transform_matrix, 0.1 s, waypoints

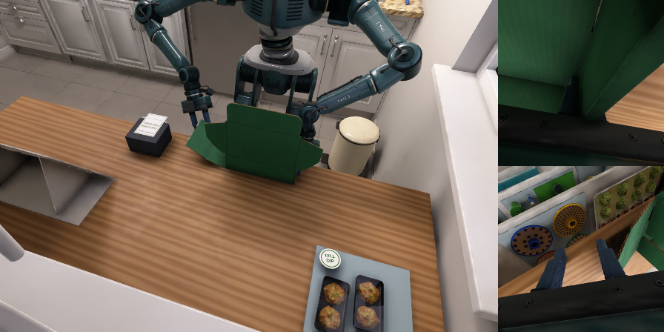R 371 -199 817, 45 37 -81, -1 91 41, 45. L 482 191 824, 44 1 -90, -1 100 0, 9. Base. Camera 1184 208 1621, -64 -17 -75, -29 96 3
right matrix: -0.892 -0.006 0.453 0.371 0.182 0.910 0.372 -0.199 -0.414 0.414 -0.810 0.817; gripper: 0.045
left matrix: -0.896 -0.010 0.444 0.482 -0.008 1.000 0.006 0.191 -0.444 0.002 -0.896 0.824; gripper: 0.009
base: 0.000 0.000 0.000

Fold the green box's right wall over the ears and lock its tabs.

right matrix: -0.893 -0.001 0.450 0.373 0.186 0.910 0.370 -0.167 -0.410 0.414 -0.813 0.873
left matrix: -0.888 0.012 0.459 0.480 0.015 1.000 0.003 0.191 -0.459 0.010 -0.888 0.819; gripper: 0.000
